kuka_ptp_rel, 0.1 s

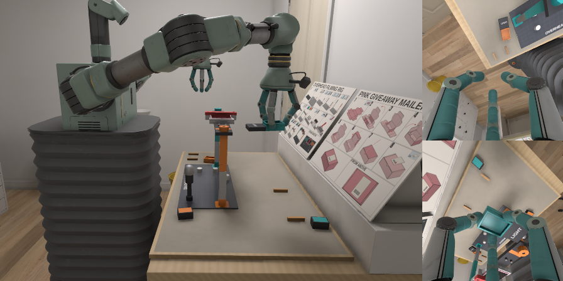R joints 115 31 -105 72 -108 117 -5, 577 -227 298, 0 1 -100, -100 -8 0, 42, tips 0 -28 145, 26 14 146, -25 14 146. L joints 139 67 -110 116 -111 133 -86, 356 358 337, -1 0 -100, 5 -100 0, 36, tips 0 26 146, 22 -13 147, -23 -13 147. Torso joints 424. Base. Camera 391 -1045 455, 1 97 -25, 100 -1 1

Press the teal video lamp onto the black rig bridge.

R: PTP_REL {A1 0.70, A2 -1.17, A3 0.77, A4 0.95, A5 0.42, A6 0.66, A7 1.94}
R: GRIP(27.0)
L: GRIP(36.4)
